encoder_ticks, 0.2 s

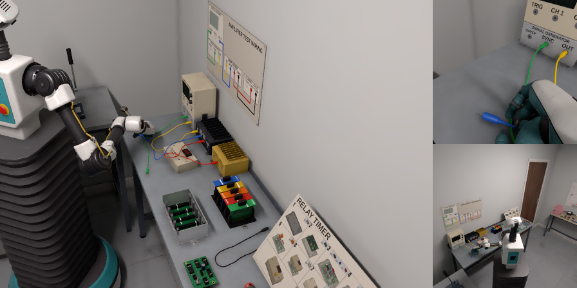R joints -20 32 114 26 -45 49, 398 -313 32, 21 46 -86, 91 -42 0, 12, tips 18 28 106, 17 66 108, 6 44 74, -10 40 66, -21 39 59. Torso joints 451. Base. Camera -1124 -1164 1207, 78 23 -58, 31 -95 3
1826,2414,3346,2344,1537,2610,12,18,28,106,17,66,108,6,44,74,-10,40,66,-21,39,59,451,0,0,2048

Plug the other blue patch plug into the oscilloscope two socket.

1876,2346,3295,2308,1523,2584,8,18,31,106,17,63,108,5,44,74,-10,40,66,-21,39,60,451,0,0,2048
